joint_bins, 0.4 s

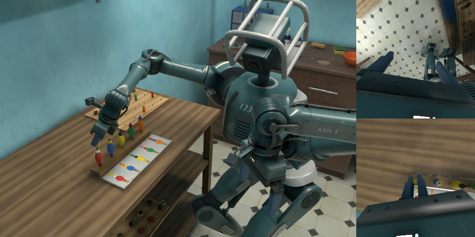R joints 108 25 -104 84 -103 85 91, 598 -156 146, 43 -26 -87, -52 -85 0, 11. L joints 25 126 1 117 133 -98 23, 270 379 281, 0 0 -100, 0 -100 0, 110. Torso joints 244. Base. Camera 611 828 822, -27 -80 -53, -94 33 -2

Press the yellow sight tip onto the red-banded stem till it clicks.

124 128 126 128 125 125 130 0 128 128 128 128 128 128 128 255 128 128 128 128
